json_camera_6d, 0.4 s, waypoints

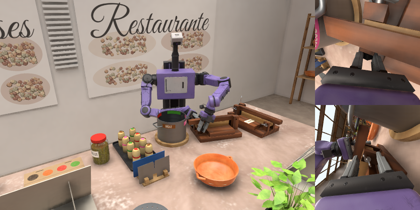R 270 120 1505, 19 35 -92, -43 87 24, 52. L 292 165 1401, -33 91 26, 92 25 30, 27. Base. Camera 752, -3 -93 -37
{"right": {"position": [0.270, 0.120, 1.505], "rotation": [-0.882, -0.352, -0.313, -0.432, 0.868, 0.245], "gripper": 0.052}, "left": {"position": [0.292, 0.165, 1.401], "rotation": [-0.204, -0.339, 0.918, 0.921, 0.252, 0.298], "gripper": 0.027}, "base": [0.000, 0.000, 0.000]}

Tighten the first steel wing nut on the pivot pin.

{"right": {"position": [0.271, 0.120, 1.504], "rotation": [-0.115, -0.920, -0.375, -0.975, 0.176, -0.133], "gripper": 0.052}, "left": {"position": [0.292, 0.165, 1.401], "rotation": [-0.204, -0.341, 0.918, 0.921, 0.252, 0.298], "gripper": 0.000}, "base": [0.000, 0.000, 0.000]}
